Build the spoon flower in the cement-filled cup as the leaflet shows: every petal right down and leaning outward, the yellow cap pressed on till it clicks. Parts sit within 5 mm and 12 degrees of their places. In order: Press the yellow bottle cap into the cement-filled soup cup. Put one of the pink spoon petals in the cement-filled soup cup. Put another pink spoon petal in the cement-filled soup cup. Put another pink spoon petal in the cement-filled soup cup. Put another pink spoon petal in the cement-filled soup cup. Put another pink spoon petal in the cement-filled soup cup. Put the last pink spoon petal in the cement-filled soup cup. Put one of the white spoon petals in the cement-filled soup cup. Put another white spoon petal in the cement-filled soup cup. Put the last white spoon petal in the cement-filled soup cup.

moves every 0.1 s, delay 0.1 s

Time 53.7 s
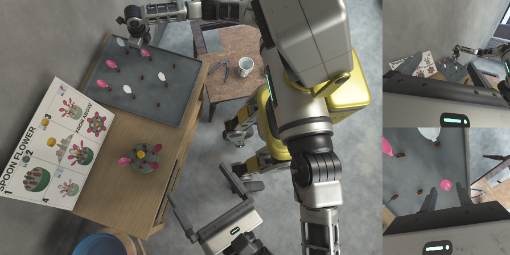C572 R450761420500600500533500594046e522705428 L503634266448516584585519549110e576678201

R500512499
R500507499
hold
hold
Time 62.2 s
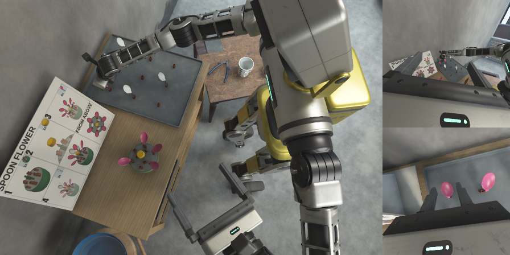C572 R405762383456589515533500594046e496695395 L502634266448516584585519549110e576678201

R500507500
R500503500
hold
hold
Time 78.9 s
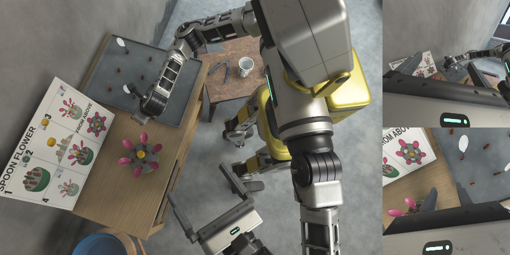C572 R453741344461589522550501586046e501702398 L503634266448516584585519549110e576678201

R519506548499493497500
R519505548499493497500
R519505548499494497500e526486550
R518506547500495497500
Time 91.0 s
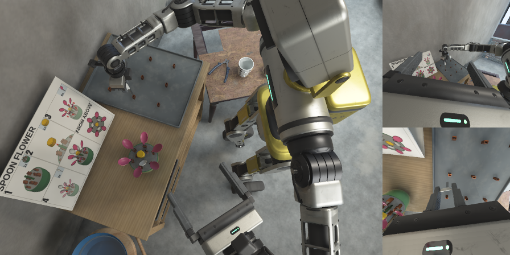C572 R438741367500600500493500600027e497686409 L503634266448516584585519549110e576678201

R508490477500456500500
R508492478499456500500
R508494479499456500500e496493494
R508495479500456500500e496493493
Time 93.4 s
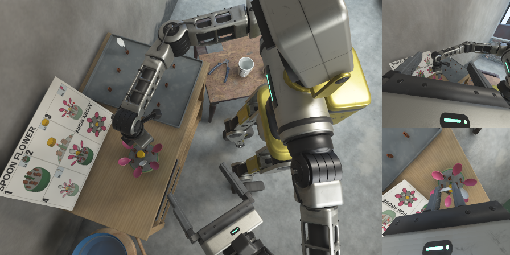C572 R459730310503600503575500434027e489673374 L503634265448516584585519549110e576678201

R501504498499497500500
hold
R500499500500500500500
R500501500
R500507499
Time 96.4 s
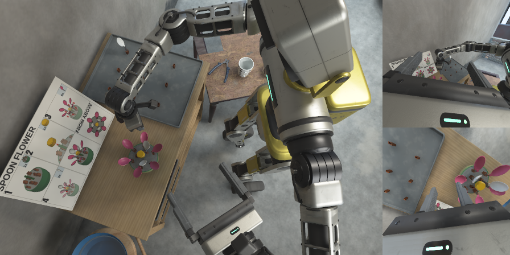C572 R453734331509600503528500404046e489677387 L503634266448516584585519549110e576678201

R488505540500545496500e505506530
R489505538500545496500e507505530
R489505537499545496500e508505530
R489504535498546496500e510505530
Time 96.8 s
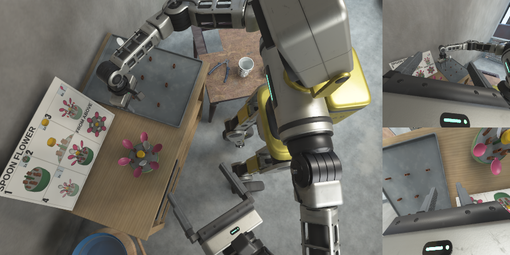C572 R448736349515599493461500408046e492679400 L503634266448516584585519549110e576678201

R490504535497545496500e511505530
R489504534497545497500
R489505534497545498500
R489504533496545498500
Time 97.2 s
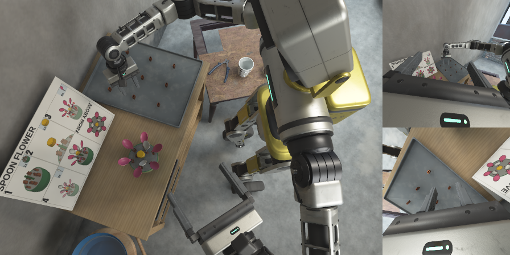C572 R443738364510597479411500455046e497681414 L503634266448516584585519549110e576678201

R489504534495545499500
R489504534496545500500
R489504535496545501500e520499528
R488504535496545501500e520498525
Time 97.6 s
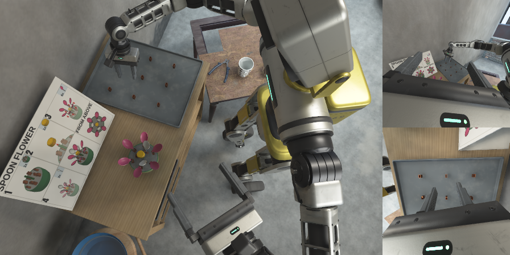C572 R439740379493596471402500522046e505684427 L503634266448516584585519549110e576678201

R488504537496545502500e519498522
R488505538496546503500
R488505540497546503500
R487505542498545504500
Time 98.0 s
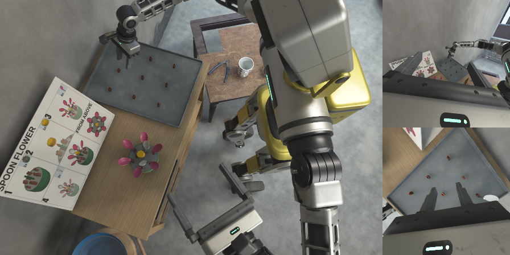C572 R433742396471593478439500579046e514683437 L503634266448516584585519549110e576678201

R486505544499545504500
R485505547499544504500
R485507550499542504500
R487509545500535504500
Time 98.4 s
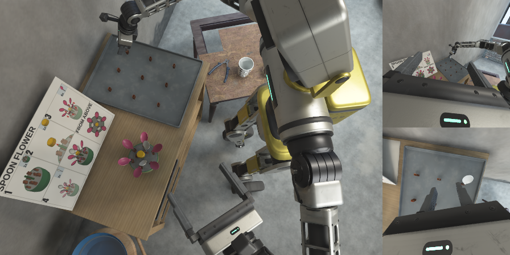C572 R427744416458591501502500600046e518683440 L503634266448516584585519549110e576678201

R490511534501524503500
R494509520501513501500
R498504508500505500500
hold
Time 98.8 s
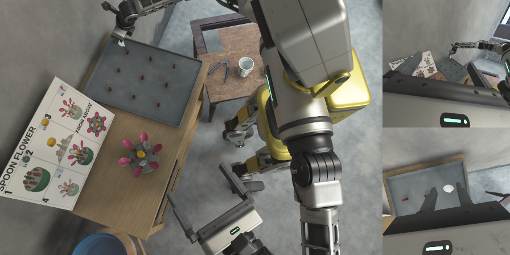C572 R424748429458590515533500595046e516685437 L503634266448516584585519549110e576678201

hold
hold
R500511500
R501520500e497505496
R501522500e498505496
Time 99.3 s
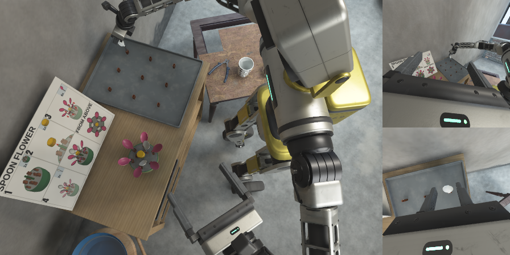C572 R424750429458589515533500594046e516686437 L503634266448516584585519549110e576678201

R500517500
R500512500
R500507500
R500504500
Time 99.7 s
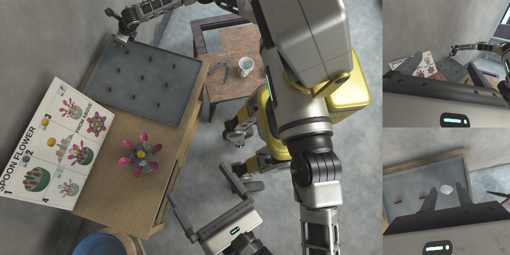C572 R424757430458589515533500595046e515688435 L503634266448516584585519549110e576678201

hold
hold
R500500500500500500460
R500500500500500500460
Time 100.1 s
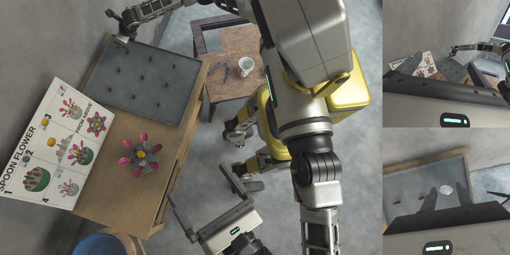C572 R424759430458589515533500595046e515689435 L503634266448516584585519549110e576678201

R500500500500500500462
hold
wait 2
R500495500
R500489500
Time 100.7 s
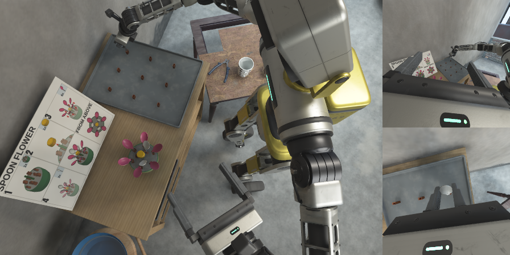C572 R424758430458589515533500595027e515689435 L503634266448516584585519549110e576678201

R500482500
R501478498
R502475487
R504476474
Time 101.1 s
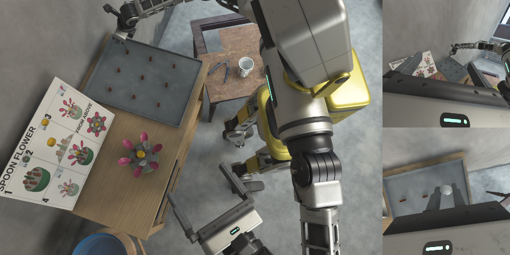C572 R424750429458589515533500594027e516686437 L503634266448516584585519549110e576678201

R506481461500499500500
R508486452500498501500
R509490448501498501500e490499491
R509492447500498500500e487501487
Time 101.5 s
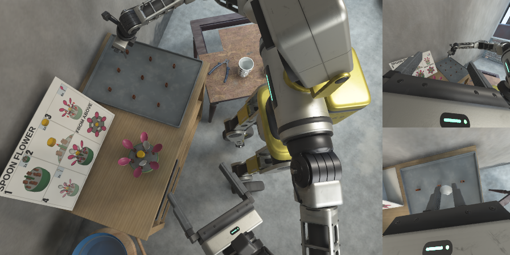C572 R427742410456589514531500595027e515685437 L503634266448516584585519549110e576678201

R508491447500498500500
R509492447500497500500
R509492447500497500500
R509491447500497500500
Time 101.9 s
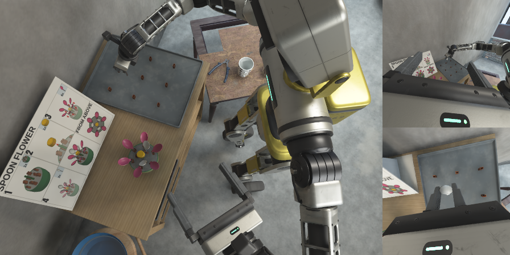C572 R431739387456589513527500596027e509686430 L503634266448516584585519549110e576678201

R509491447500497500500
R508491448500497501500e483501471
R509491448500497501500e483499469
R509491447500497500500
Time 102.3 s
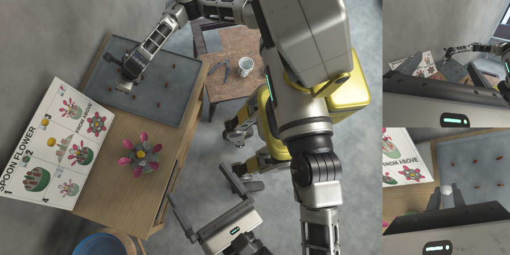C572 R434734364454588511523500597027e502688418 L503634266448516584585519549110e576678201

R509492447500497500500
R508491447500497501500
R508491448500497501500
R509491448e491495458
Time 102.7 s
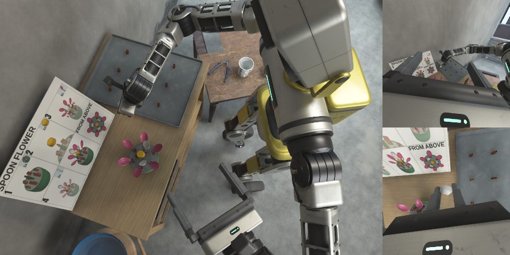C572 R438731340453588509519500598027e495689402 L503634266448516584585519549110e576678201

R509491447500498500500e493493457
R509492447499497501500e496495455
R509495448e500496455
R508500451500498500500e503495455
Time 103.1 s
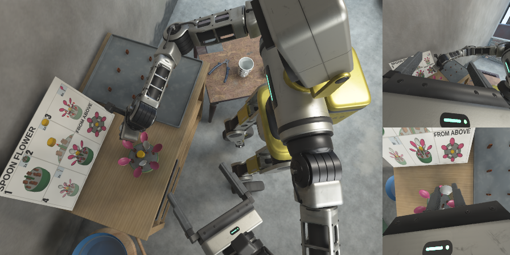C572 R442727317453588507516500599027e492687383 L503634266448516584585519549110e576678201

R506509463
R504516478
R502512491
R500504498
